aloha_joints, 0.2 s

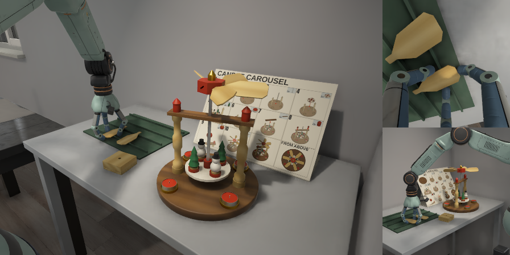R joints -33 54 76 -6 44 -86, 490 331 23, 1 0 -100, -54 84 0, 50, tips 0 -34 146, 29 16 146, -29 16 146. Torso joints 279. Base. Camera -17 -358 399, 77 50 -40, 55 -84 1
[-0.569, 0.940, 1.323, -0.110, 0.765, -1.500, 0.35, 0.000, -0.034, 0.146, 0.029, 0.016, 0.146, -0.029, 0.016, 0.146, 0.279, 0.000, 0.000, 0.000]

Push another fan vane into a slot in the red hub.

[-0.570, 0.925, 1.328, -0.109, 0.776, -1.501, 0.32, 0.000, -0.032, 0.146, 0.028, 0.015, 0.146, -0.027, 0.015, 0.145, 0.279, 0.000, 0.000, 0.000]
